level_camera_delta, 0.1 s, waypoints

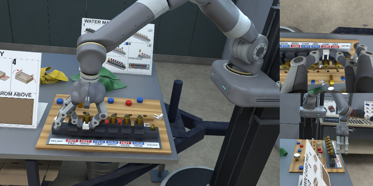R -131 591 792, -6 100 1, -100 -6 -5, 18, tips 0 -22 175, 30 94 177, 0 19 177, -30 94 177. Camera 707, 5 49 87, 99 -10 0

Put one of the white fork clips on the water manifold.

R497517499499499502486t500508497i500500500m500488496r500500500
